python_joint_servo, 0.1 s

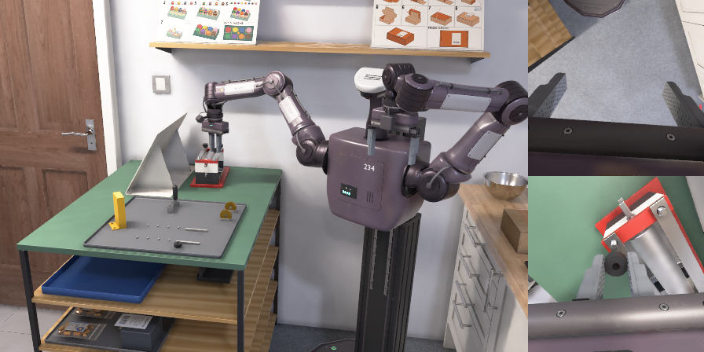R joints 17 137 -78 67 -59 61 -143, 43 -763 167, 0 0 -100, 13 -99 0, 24. L joints 8 147 28 111 82 114 -63, 260 164 384, 0 0 -100, 0 100 0, 110. Torso joints 631. Base. Camera 1474 808 779, -70 -63 -33, -67 74 2
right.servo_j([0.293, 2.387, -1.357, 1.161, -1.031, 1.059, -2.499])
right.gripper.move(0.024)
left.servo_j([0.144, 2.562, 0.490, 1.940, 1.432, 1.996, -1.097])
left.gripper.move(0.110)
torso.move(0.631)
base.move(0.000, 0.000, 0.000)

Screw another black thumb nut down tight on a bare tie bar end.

right.servo_j([0.284, 2.363, -1.381, 1.123, -0.998, 1.075, -2.531])
right.gripper.move(0.001)
left.servo_j([0.145, 2.561, 0.490, 1.940, 1.431, 1.997, -1.098])
